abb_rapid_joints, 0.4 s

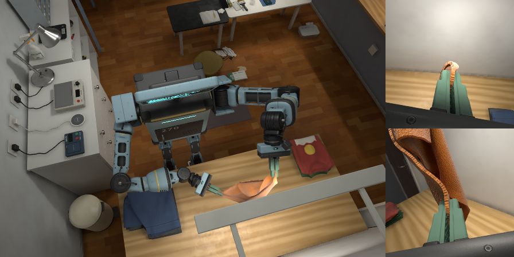R joints 82 21 -97 110 163 39 -87, 464 127 1096, 61 79 -11, 79 -61 0, 3. L joints 137 56 -85 100 85 -81 40, 504 296 1437, 79 -10 -60, -13 -99 0, 3. Torso joints 515. Base. Camera 704 -69 2414, -43 10 -90, 23 97 -1
T_ROB_R: MoveAbsJ [81.7,20.5,-96.9,109.8,163.0,38.9,-87.3], vmax, fine, tool0;
T_ROB_R: g_MoveTo 2.8;
T_ROB_L: MoveAbsJ [136.8,55.8,-84.8,100.4,85.2,-81.1,39.6], vmax, fine, tool0;
T_ROB_L: g_MoveTo 2.8;
Set_torso [515.0];
Set_base [0.0,0.0,0.0];

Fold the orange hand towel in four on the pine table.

T_ROB_R: MoveAbsJ [104.1,21.9,-115.9,111.5,163.9,30.2,-66.7], vmax, fine, tool0;
T_ROB_R: g_MoveTo 0.0;
T_ROB_L: MoveAbsJ [131.7,63.6,-82.9,98.4,95.9,-76.3,18.7], vmax, fine, tool0;
T_ROB_L: g_MoveTo 0.4;
Set_base [0.0,-0.1,0.0];
